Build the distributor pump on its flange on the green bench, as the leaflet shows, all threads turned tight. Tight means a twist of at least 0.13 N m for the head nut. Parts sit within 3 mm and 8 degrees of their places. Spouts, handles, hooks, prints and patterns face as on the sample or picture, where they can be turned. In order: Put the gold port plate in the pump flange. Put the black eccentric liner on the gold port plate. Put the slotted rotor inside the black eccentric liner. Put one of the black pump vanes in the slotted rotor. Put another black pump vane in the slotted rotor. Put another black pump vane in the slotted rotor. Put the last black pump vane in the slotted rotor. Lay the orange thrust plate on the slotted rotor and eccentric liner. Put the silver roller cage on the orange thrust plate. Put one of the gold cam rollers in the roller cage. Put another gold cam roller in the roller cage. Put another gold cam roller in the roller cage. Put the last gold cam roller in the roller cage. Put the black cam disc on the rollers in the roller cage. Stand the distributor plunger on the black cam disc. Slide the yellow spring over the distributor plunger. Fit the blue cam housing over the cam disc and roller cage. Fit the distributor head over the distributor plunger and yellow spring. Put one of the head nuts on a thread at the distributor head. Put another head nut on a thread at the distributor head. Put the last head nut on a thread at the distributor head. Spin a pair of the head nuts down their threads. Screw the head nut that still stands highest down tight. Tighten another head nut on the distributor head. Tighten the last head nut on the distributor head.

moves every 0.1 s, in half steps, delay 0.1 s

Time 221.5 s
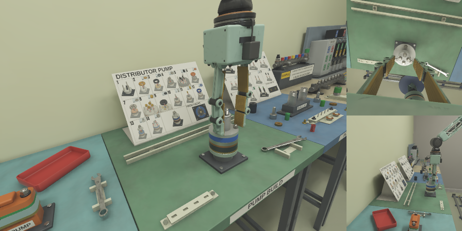C523 R535553359500600499585501552072e608402295

hold
hold
R495500491
R490500478
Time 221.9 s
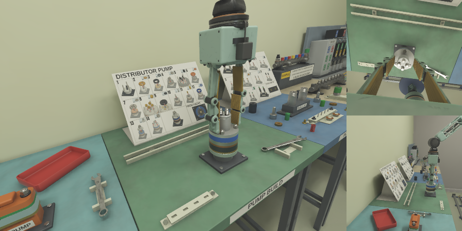C523 R534553362500600499586501551071e607403297

R505500459
R525498448
R520498457
hold
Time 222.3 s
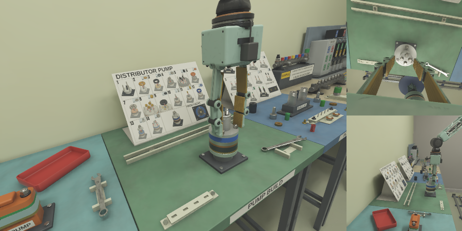C523 R536553356500600501585499552072e609401292

hold
hold
R505500504
R509500520
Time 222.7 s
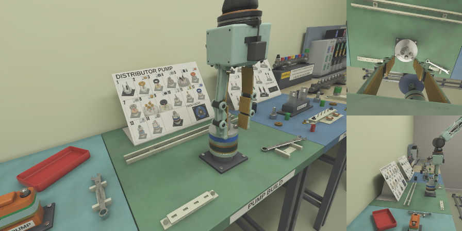C523 R537553353500600501586499551072e610400291

R493500542
R475500552
R478502544
hold
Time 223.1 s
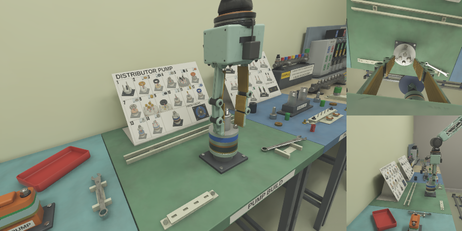C523 R535553359500600499585501552072e608402295

hold
hold
hold
hold
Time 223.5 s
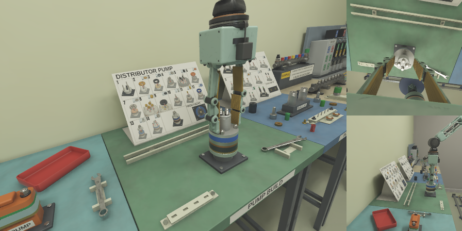C523 R534553362499600499586501551071e607403297

hold
R498488501502482499513
R492478502502464499500
R487478500502440499500
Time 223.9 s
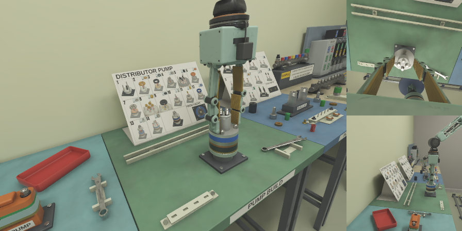C523 R533553362499600500584501555071e607403296

R478488498502422499500
R477498494499414498500
R478498496500414500500
R477500499500414500500
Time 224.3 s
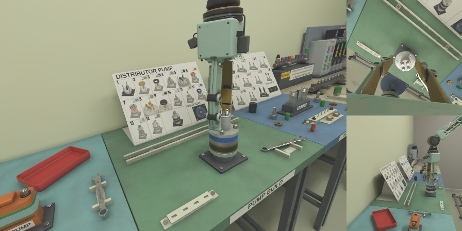C523 R530550361500600500545500589085e605403296

R478504496500414500500
R480512497500428500500
R490520498500458500500
R496520500
